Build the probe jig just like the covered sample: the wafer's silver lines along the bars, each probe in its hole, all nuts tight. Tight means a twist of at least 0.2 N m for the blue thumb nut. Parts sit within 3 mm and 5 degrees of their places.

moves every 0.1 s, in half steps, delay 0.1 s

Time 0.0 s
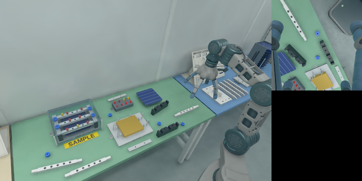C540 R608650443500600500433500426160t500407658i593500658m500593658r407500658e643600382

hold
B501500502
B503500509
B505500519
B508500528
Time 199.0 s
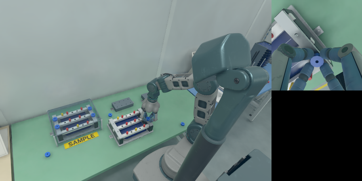C540 R541708432500600500561500420024t500479657i522500657m500522657r478500657e586602395

Rt500520488i469500480m500468480r532500480
Rt500519489i470500481m500469481
R500498500500524500500t500518490r530500481
R500498500500568500500
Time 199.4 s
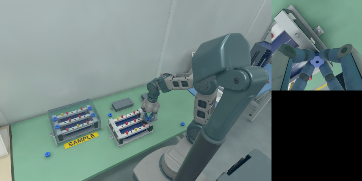C540 R541709432500600500559500419020t500481656i520500656m500521657r480500657e586602395

R500498500500602500500
R500498500500614500500e503506496
R500498500500616500500
R500498500502616500500
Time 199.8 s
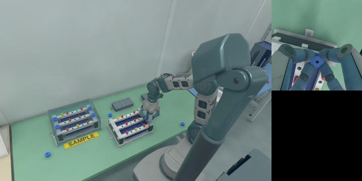C540 R541709432500600500491500400020t500481656i520500656m500521657r481500657e587602395

R498498500500614500500
R498498500500614500500
R498498500500616500500
R498498500500616500500
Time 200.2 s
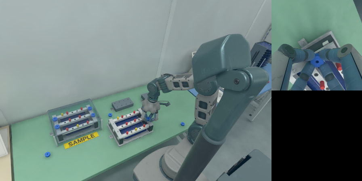C540 R541709432500600500414500449020t500481656i520500656m500520656r481500657e587602394

R498498500500614500500
R498498500500614500500e500506496
R498498500500616500500
R498498500500616500500
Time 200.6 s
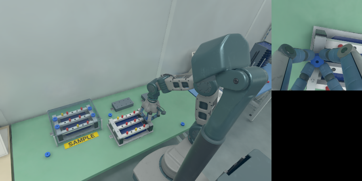C540 R541709432500600501404500529020t500481656i520500656m500521657r481500657e587603394

R496498502500614500500
R496498502500614500500
R498498502500616502500
R498498502500616502500
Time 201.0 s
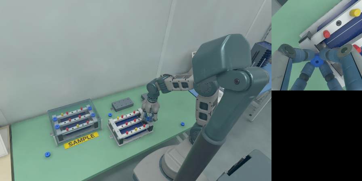C540 R541709432501600500448500585020t500481656i520500656m500521657r480500657e586603394

R498498502500616500500
R499498504500616500500e500506496
R498498502500616500500
R500498502502618502500i472501483m500472482r530501481
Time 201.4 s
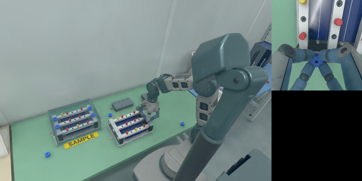C540 R541709432501600500538500592019t500481656i518500656m500519656r481500657e586604393

R500498502500618500500
R500498502500618500500
R500498502500618500500
R500498502502618500500
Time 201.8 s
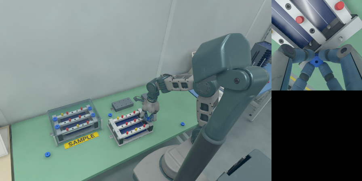C540 R541709432501600499590500544019t500481656i518500656m500519656r481500657e586604393

R500498500502618500500e503506492
R500498500500618500500
R500498502500594502500
R500498502500550500500
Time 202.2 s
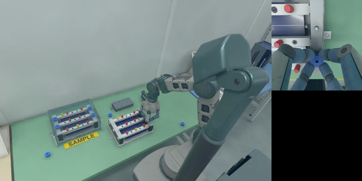C540 R541709432500600500594500466020t500482656i519500657m500521657r480500657e587605393

Rt500515492m499468481r532500480
hold
Ri474501483m499467480r533501479
Rt500510495i480501488m499475486r525501485
Rt500504498i493500496m500491496r509500496
Rt500499500i501500500m500501500r499500500
Rt500497500i503500500m500503500r497500500
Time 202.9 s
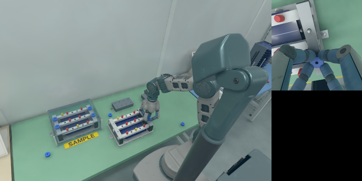C540 R541708433500600500589500454020t500483655i517500656m500522657r478500657e587605393

Rt500496500i504500500m500505500r495500500
Rt500493501i508500500m500506500r494500500
R500498498t500491502i508500500m500503500r496500500
R500478498t500494502i505500501
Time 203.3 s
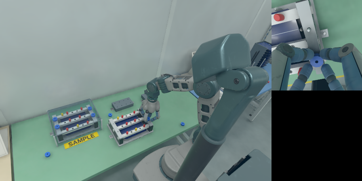C540 R541708432500600499589500453030t500478655i523500657m500527657r474500658e587605393

R500454500
R506436501500492500500
R515432504500476500500
R537458505500444500500
